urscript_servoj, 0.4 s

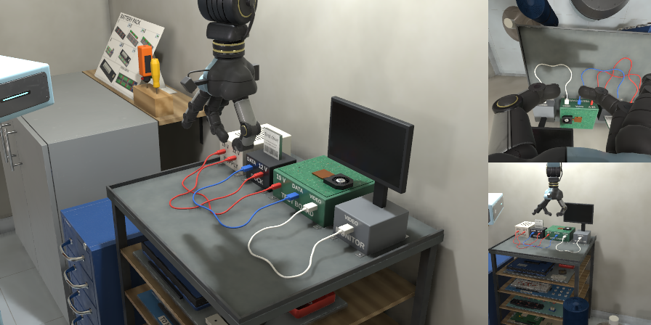R joints -12 42 43 118 -47 38 -68, 458 408 251, 1 0 -100, -90 43 -1, 30, tips 0 -28 158, 30 125 156, 0 25 160, -30 125 157. Torso joints 679. Base. Camera 1010 -476 676, -46 79 -41, 86 51 0
servoj([-0.2057, 0.7265, 0.7426, 2.0632, -0.8232, 0.6660, -1.1873])
rq_move(205)
set_thumb([0.000, -0.028, 0.158])
set_index([0.030, 0.125, 0.156])
set_middle([0.000, 0.025, 0.160])
set_ring([-0.030, 0.125, 0.157])
set_torso([0.679])
set_base([0.000, 0.000, 0.0000])

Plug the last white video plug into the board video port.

halt
